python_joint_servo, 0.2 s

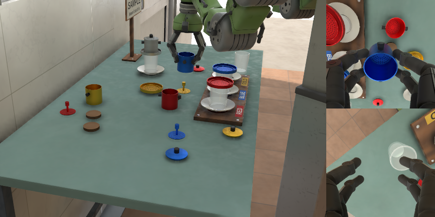R joints 27 -11 53 63 131 134 13, 448 -386 123, 0 0 -100, 0 100 0, 65, tips 19 -41 147, 18 41 147, -18 41 147, -18 -40 147. L joints -24 -31 58 87 116 152 -3, 370 69 158, 1 1 -100, 81 59 1, 39, tips 18 27 146, 18 -28 146, -18 -28 146, -18 28 146. Torso joints 808. Base. Camera -510 994 557, 66 -62 -42, -68 -74 2
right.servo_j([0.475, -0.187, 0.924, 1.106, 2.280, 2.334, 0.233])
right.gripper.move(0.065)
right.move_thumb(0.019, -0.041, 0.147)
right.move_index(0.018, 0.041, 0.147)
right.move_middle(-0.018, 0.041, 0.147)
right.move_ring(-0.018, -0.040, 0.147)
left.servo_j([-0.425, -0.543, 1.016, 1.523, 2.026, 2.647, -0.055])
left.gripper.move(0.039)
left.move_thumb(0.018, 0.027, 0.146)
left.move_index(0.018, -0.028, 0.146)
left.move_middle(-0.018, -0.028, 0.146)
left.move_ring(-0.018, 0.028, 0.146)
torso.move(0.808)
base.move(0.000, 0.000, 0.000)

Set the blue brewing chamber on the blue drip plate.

right.gripper.move(0.066)
right.move_middle(-0.018, 0.040, 0.147)
right.move_ring(-0.018, -0.041, 0.147)
left.servo_j([-0.590, -0.505, 1.036, 1.488, 1.975, 2.722, 0.040])
left.gripper.move(0.024)
left.move_thumb(0.018, 0.021, 0.145)
left.move_index(0.018, -0.019, 0.144)
left.move_middle(-0.018, -0.019, 0.144)
left.move_ring(-0.018, 0.019, 0.144)
base.move(0.000, 0.000, -0.001)
